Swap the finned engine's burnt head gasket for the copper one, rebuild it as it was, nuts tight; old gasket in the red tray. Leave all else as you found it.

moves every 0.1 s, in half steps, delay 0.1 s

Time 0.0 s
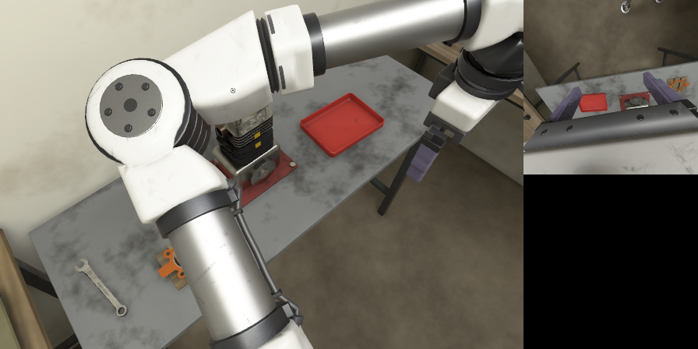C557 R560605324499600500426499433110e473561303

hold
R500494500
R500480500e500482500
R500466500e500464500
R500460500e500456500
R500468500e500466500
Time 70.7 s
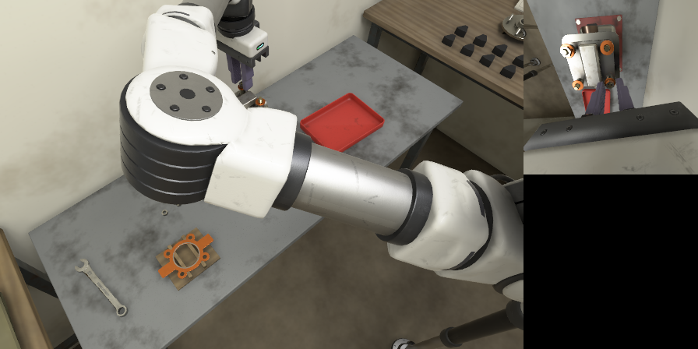C557 R487626385500600500426500567021e482556295

R500500500500610503500
R501500498500616503500
R500500497500616500500
R500500500500616500500
R499502502499616502500
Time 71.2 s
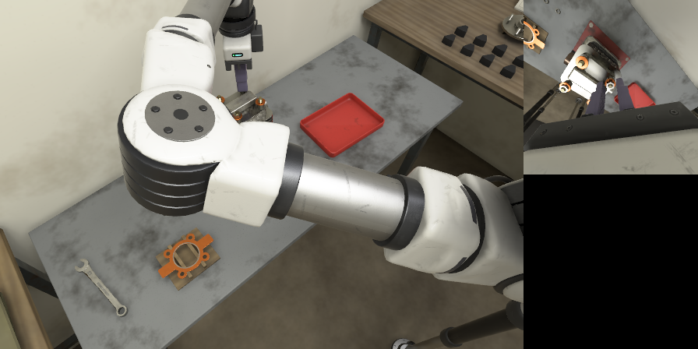C557 R487626385500600500505500600021e480561294

R500500500500616503500
R500500500499616502500
R498500499500614500500
R500502500500614500500
R500500500502616501500
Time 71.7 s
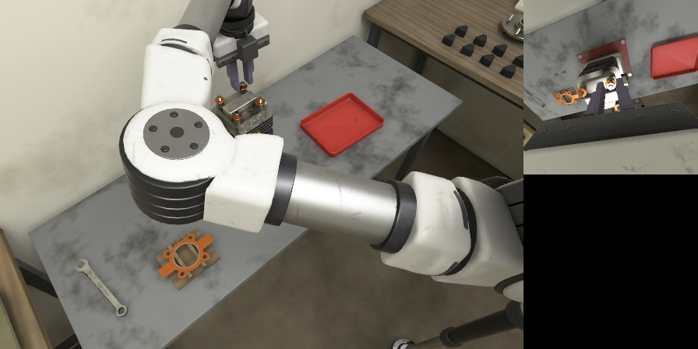C557 R487626385500600500591500540021e479567294

R500500500500616503500
R500500500500616503500e496522502
R500500500499616502500
R500500500499616502500
R500500500499614502500
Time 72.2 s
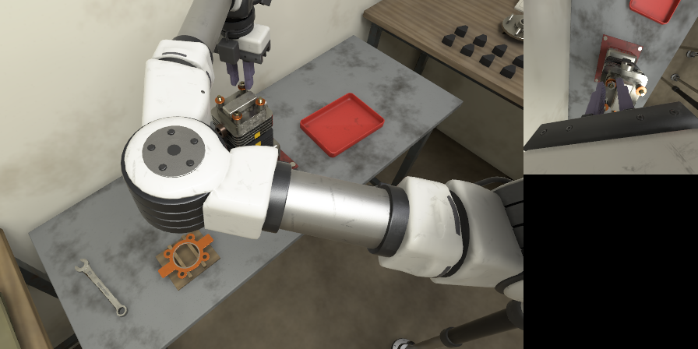C557 R487626385500600500583500444021e478571295

R501500498500614500500
R500500500500616500500
R500500500499616502500
R500500500500616503500
R500500500502616501500
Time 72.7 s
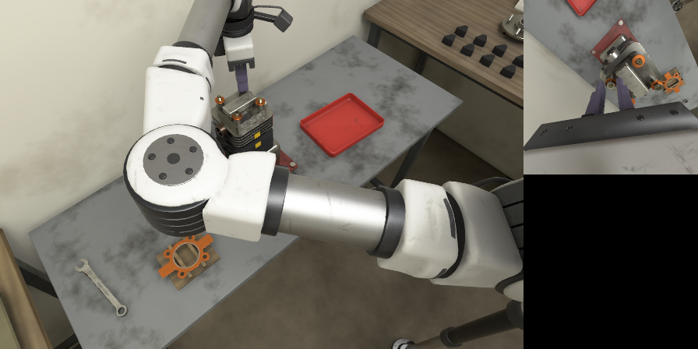C557 R487626385500600500497500400021e478574295

R500500500500616500500
R500500500499614502500
R500500500499614502500
R500500500499608502479
R500500500500572500500
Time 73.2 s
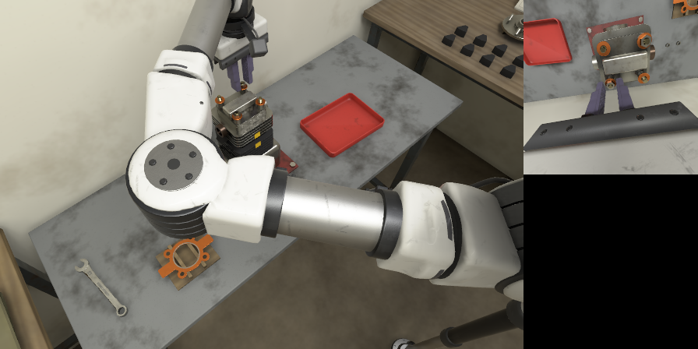C557 R487626385500600500414500449021e478576295

hold
hold
R500500500500492500500
R500500500500456500500
R500500500500414500500e500500500
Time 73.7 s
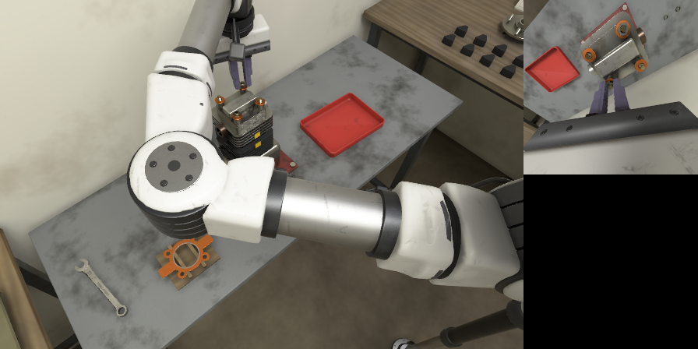C557 R487626385501600500406501467012e478576295

R500500500500390500500
R500500500500384500500
R500500500501384498500
R500500500501384498500
R500500500501386498500
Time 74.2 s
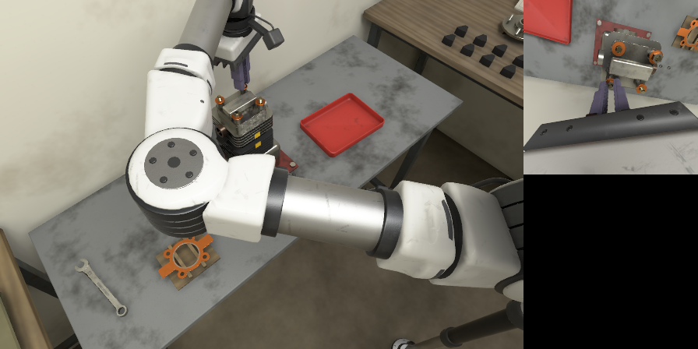C557 R487626385500600500465500406012e478575295

R500500500501386498500
R500500500501384498500
R500500500501384498500
R500500500501384498500
R499500502501384498500
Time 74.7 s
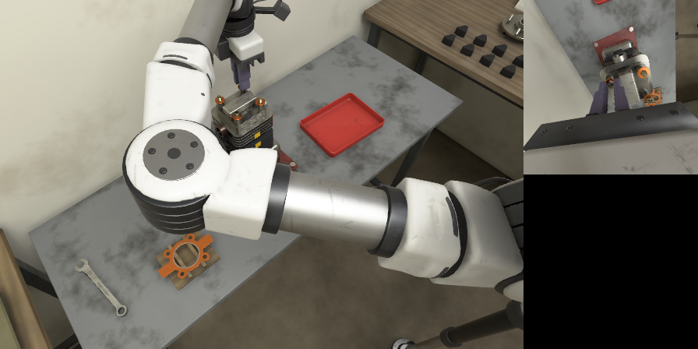C557 R487626385499600500560500420012e478571295

R499500502501384498500e501492498
R499500502501384498500
R499500502501384498500
R499500502501384498500
R499500502501386498500
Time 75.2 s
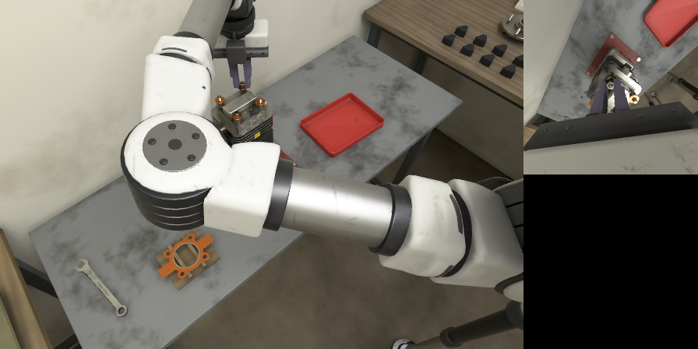C557 R487626385500600500598500519012e479568295

R499500502501386498500
R499500502501384498500
R499500502501384498500
R499500502501384498500e503486500
R499500502501384498500
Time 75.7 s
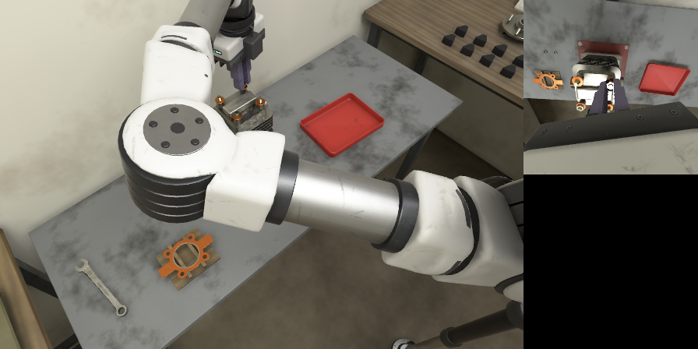C557 R487626385500600500546500589012e480564294

R499500502501384498500
R499500502500384500500
R499500502500384500500
R499500502501392498500
R499500502501430498500
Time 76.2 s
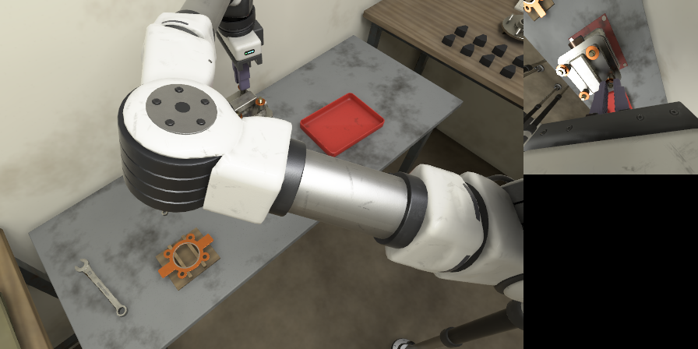C557 R487626385500600500441500581012e481557295

hold
R499500502500496500500
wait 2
R499500502500500500510
R499500502500500500509
hold
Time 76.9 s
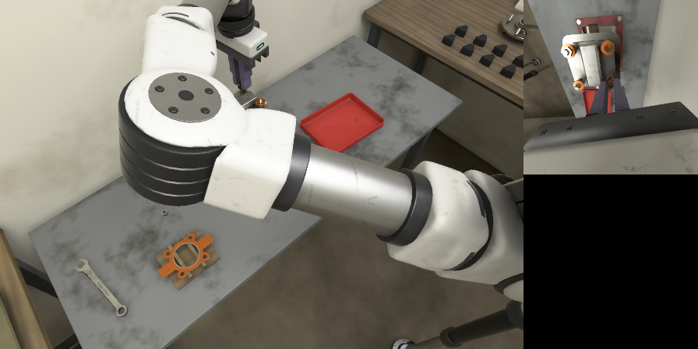C557 R487626385500600500425500566012e482556295

hold
hold
hold
R500500500500524500500
R500500500500568503500
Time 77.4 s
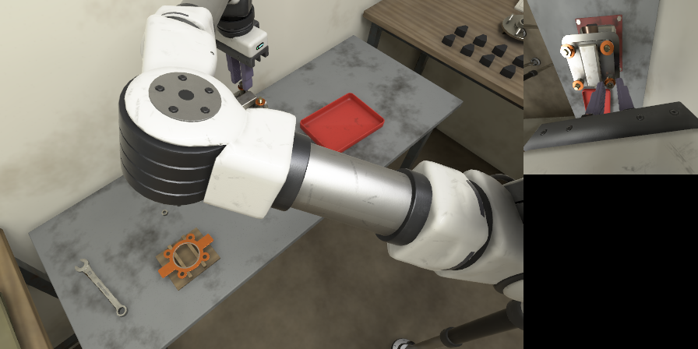C557 R487626385500600500429500570021e482557295

R500500500500602503500
R501500498499614502500
R498500499499614502500e491530498
R500500500500616500500
R500502500500616500500
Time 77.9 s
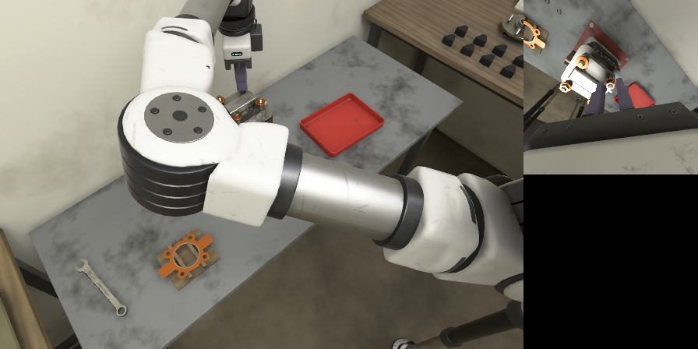C557 R487625385500600500505500600021e480561295

R500500500499616502500
R500500500500614503500
R500500500502614501500
R501500498500616500500
R500500500499616502500
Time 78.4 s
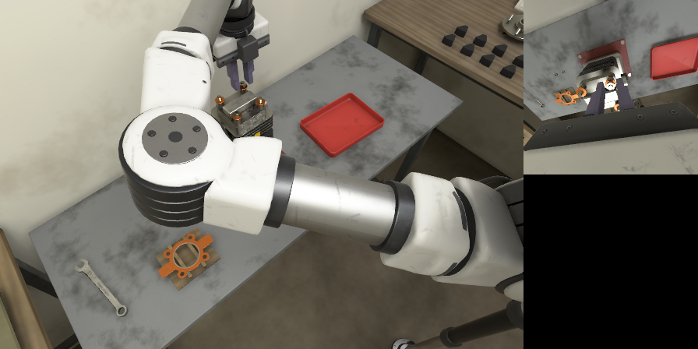C557 R487625385500600501587500549021e479566294

R500502500499616502500
R500502500499616502500
R500500500500616500500
R500500500502616501500
R500500500502614501500
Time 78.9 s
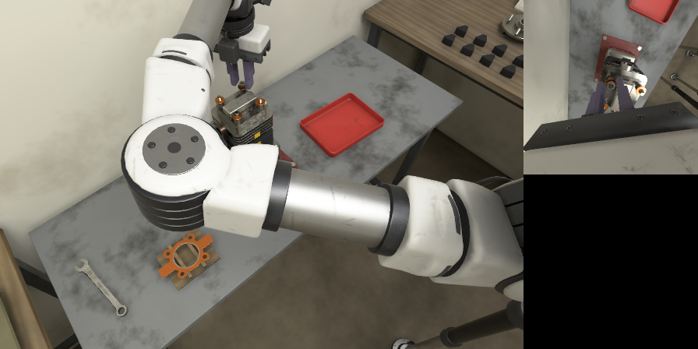C557 R487626385500600500583500444021e478571295

R500500500499614502500
R500500500499616502500
R500500500499616502500
R500500500500616500500
R500500500500616500500
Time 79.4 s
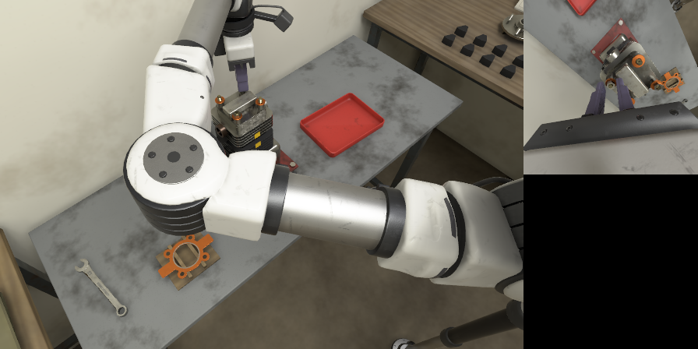C557 R487626385500600500507500400021e478573295

R500500500500616503500
R500500500500614503500e499516502
R500500500499614502500
R500500500500616500500
R500500500500592500479
